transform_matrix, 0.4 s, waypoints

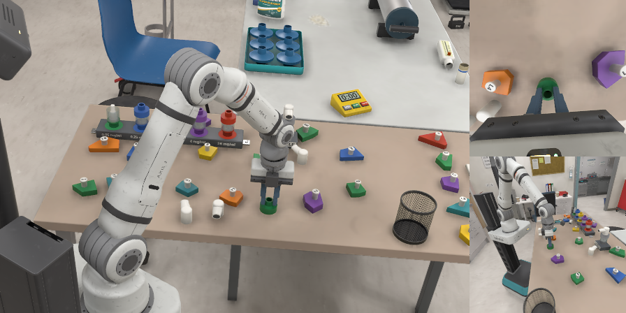R 545 -118 33, 0 0 -100, 48 -88 0, 21. Base. Camera -646 -695 1109, 70 41 -58, 54 -84 5
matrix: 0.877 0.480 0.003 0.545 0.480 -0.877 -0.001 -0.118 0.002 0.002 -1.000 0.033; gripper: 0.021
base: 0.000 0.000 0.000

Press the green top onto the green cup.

matrix: 0.877 0.480 0.005 0.545 0.480 -0.877 -0.001 -0.118 0.004 0.003 -1.000 0.047; gripper: 0.009
